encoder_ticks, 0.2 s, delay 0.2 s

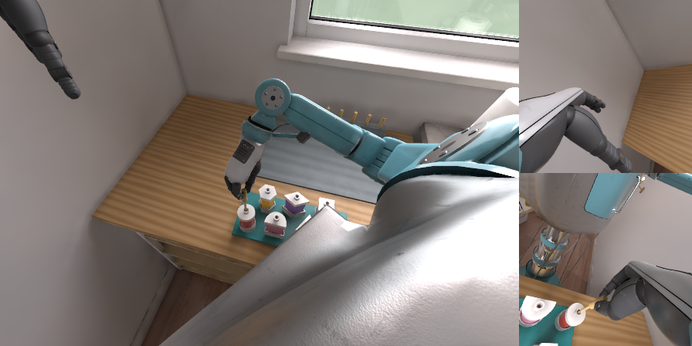R joints 19 42 -18 118 85 -94 -57, 319 -198 204, -1 4 -100, -18 98 4, 0, tips 16 37 124, 16 58 125, 6 45 62. L joints 104 5 -69 88 63 -105 74, 472 -27 499, 0 0 -100, -100 0 0, 96, tips 15 12 123, 21 -106 124, 4 -106 125. Torso joints 472. Base. Head -40 54. Camera 82 -47 660, 45 -38 -81, -64 -77 0
2259,2524,1843,3389,3015,976,1398,0,16,37,124,16,58,125,6,45,62,3230,2110,1258,3047,2770,849,2892,96,15,12,123,21,-106,124,4,-106,125,472,0,0,2048,1595,2661

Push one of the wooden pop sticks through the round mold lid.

2211,2510,1814,3332,2962,1030,1316,0,16,45,122,18,50,122,6,45,62,3230,2110,1258,3047,2770,849,2892,96,15,12,123,21,-106,124,4,-106,125,472,0,0,2048,1596,2660
